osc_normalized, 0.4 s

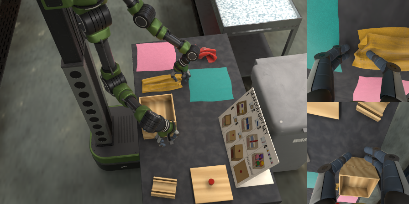R 336 -543 204, 0 0 -100, -96 -26 0, 30, tips 0 -24 146, 12 23 146, -12 23 147. L 472 -19 21, 0 0 -100, -100 -1 0, 40, tips 0 29 145, 12 -28 147, -12 -28 147. Base. Camera 300 -1272 1566, -1 58 -81, 99 -8 -7

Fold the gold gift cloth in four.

[0.000, 0.000, 0.000, 0.000, 0.000, 0.000, 0.52, 0.000, 0.000, 0.000, 0.000, 0.000, 0.000, 0.000, 0.000, 0.000, -0.017, -0.004, 0.088, 0.008, -0.070, 0.093, 0.36, 0.000, 0.000, 0.000, 0.000, 0.000, 0.000, 0.000, 0.000, 0.000, 0.000, 0.000, 0.000]
